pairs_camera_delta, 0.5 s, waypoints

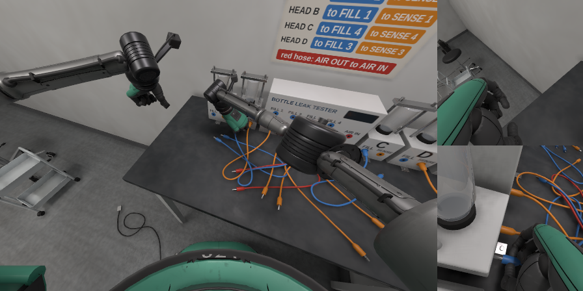R 83 -87 681, -1 27 96, 84 52 -14, 2, tips 16 35 106, 19 57 108, 7 46 62, -10 43 56, -22 42 51. L -194 -137 497, 15 44 88, 82 45 -36, 14, tips 17 -27 107, 17 -67 108, 6 -44 74, -10 -40 66, -21 -39 59. Base. Head 0 47. Camera 1348, 0 -63 -78

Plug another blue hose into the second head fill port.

R: position x=+2 y=-5 z=+3 rotation rx=+0.1 ry=+0.0 rz=+0.0 grip=-2 thumb thumb_x=+2 thumb_y=+15 thumb_z=-8 index index_x=+3 index_y=-16 index_z=-10 middle middle_x=+0 middle_y=+0 middle_z=+0 ring ring_x=+0 ring_y=+0 ring_z=+0 little little_x=+0 little_y=+0 little_z=+0 | L: position x=+0 y=+0 z=+0 grip=+1 thumb thumb_x=+0 thumb_y=+1 thumb_z=+0 index index_x=+0 index_y=+0 index_z=+0 middle middle_x=+0 middle_y=+0 middle_z=+0 ring ring_x=+0 ring_y=+0 ring_z=+0 little little_x=+0 little_y=+0 little_z=+0 | base forward=+0 left=+0 turn_left=+0.0
